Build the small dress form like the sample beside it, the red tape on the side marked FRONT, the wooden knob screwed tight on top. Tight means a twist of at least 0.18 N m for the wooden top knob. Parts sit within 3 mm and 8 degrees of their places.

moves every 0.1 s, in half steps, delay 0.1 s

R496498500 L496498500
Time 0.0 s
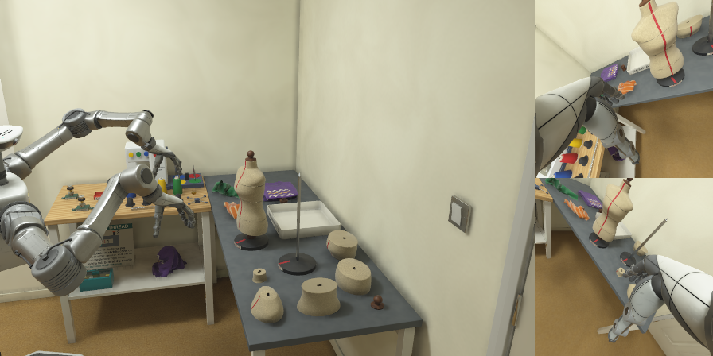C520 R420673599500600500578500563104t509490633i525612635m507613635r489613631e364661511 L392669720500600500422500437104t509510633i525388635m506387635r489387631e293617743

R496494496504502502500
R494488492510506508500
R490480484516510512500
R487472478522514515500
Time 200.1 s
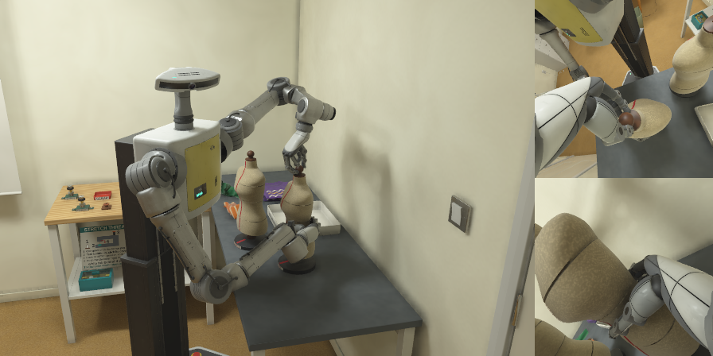C520 R532699667466507594594500534090t509494634i525599635m507600636r489604631e456701555 L530643669531594516582465545022t515470633i525432635m507432635r489453560e512583749

Rt500522503r500496500 Lt502466486
Rt500522503 Lt501466486m498518491
Rt500522503 Lt501466486
R496498500t500511502i499492501m500496500r500498500 Lt500482495i499509497m500510496
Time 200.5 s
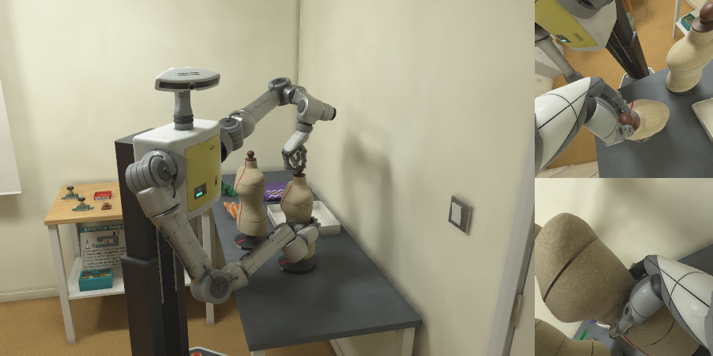C520 R532699667466507594594500534090t509494634i525599635m507600636r489603631e456701555 L529643670531594516584465541021t515470633i525434635m506431635r489453560e513583748

Rt500501500i500500501m500499500r500500501 Lt500501500i500499500m501500500
Rt500499500i500501500m500501500r500501500 Lm501499500
Rr500501500 Li500499500m501499500
Rt500500499i500500499m500501500r500501500 L496498496t500499500i500499500
Rt500501499i500501500m500501500r500501500 Lt500500499m501499500
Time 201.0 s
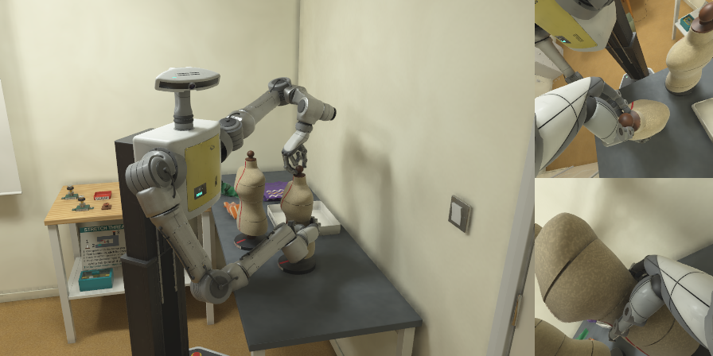C520 R532699667466507594594500534095t509490633i525602635m507602635r489605631e456701555 L529643669531594515585465540026t515473634i526431635m507430636r489453560e513583748

Rt500495497i500505500m500505500r500505500 Lt500503500i499495500m500495500
Rt499489494i500512499m500512499r500511498 Lt499506500i500491500m500491500r500502505
Rt498486494i500516495m500517495r500514496 Lt498510500i500488500m499489499r500503507
Rt498485494i500515493m500516493r500512495 Lt498510500i500488500m500489499r500503507
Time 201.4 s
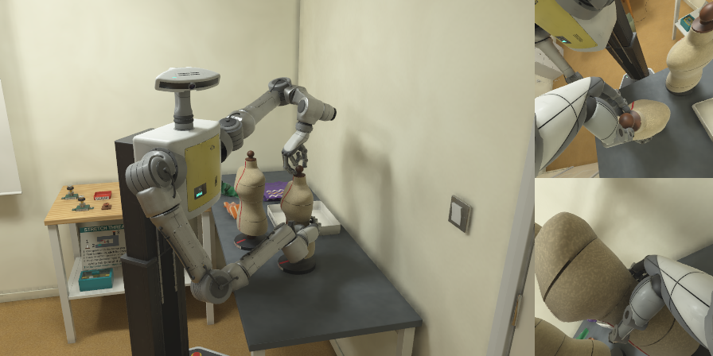C520 R532699667466507594594500535104t508486630i525608635m507608635r489611631e456701555 L529643669531594515585465540035t514476633i525426635m507425636r489454561e513583748

Rt498488496i500511494m500511494r500509495 Lt498510500i500488500m500489499r500501506
Rt499494498 Lt498509500i500489500m500489500
Rt500499500i500502499 Li500492500
Rt500502501 Lr500500501
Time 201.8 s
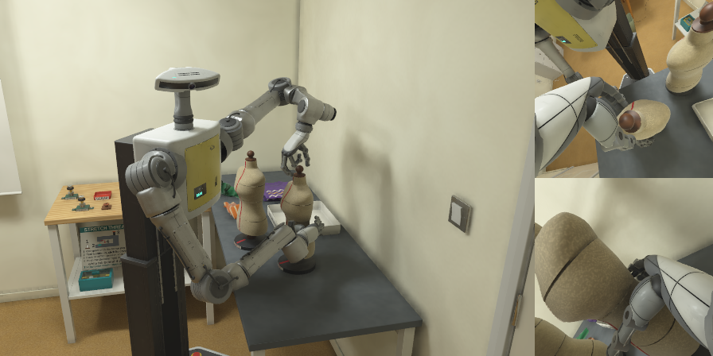C520 R532699667465507594594500535104t506471625i525624628m507624628r489624625e456701555 L529643669531594515585465540062t512489634i525411635m507410635r489457570e513583748

Rt500503501
Rt500503500
Rt500503500
Rt500503501
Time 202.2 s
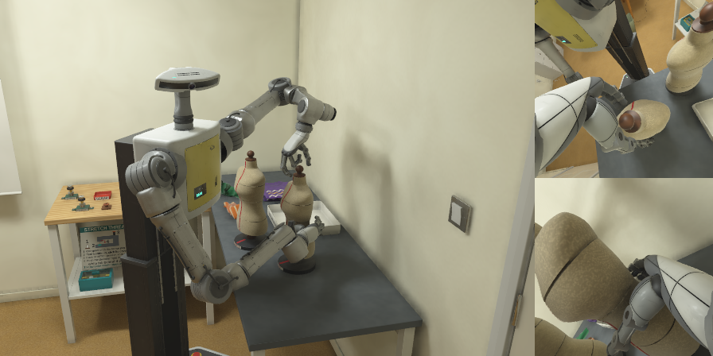C520 R532699667465507594594500535104t507475626i525624628m507625628r489625625e456701555 L529643669531594515585465540069t512492633i525407635m507407635r489457571e513583748

Rt500502500
hold
L498484498
L498460498
Rt500499500 L496434498
L492412498
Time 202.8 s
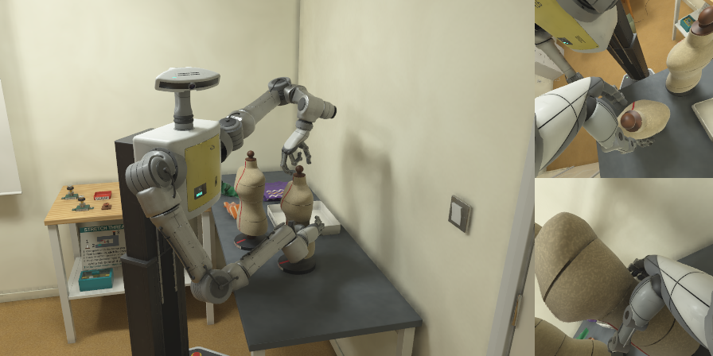C520 R532699667465507594594500535104t508479627i525624628m507625628r489625625e456701555 L529640669531594515585465540069t512492633i525407635m507407635r489457571e513582748

R502498488 L492402496
R509498468 L492402494
R519498444500502500500 L492416494
R526496423 L492438494e506484490
